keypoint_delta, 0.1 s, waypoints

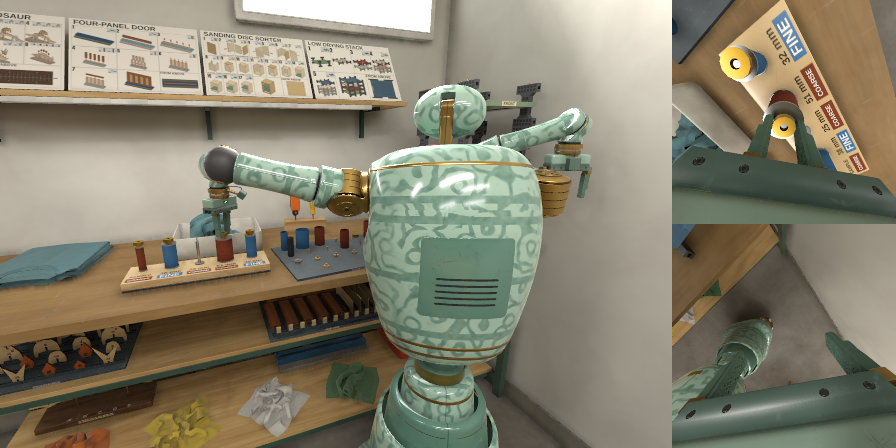R 703 177 1006, 0 100 0, 100 0 -7, 110. L -391 309 1067, -1 100 -1, -44 -1 -90, 30. Base. Camera 445, 0 26 97, 100 1 0

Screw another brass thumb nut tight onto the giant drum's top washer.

R500500501501501499501501499 L500498502501500510499500489 B500500500
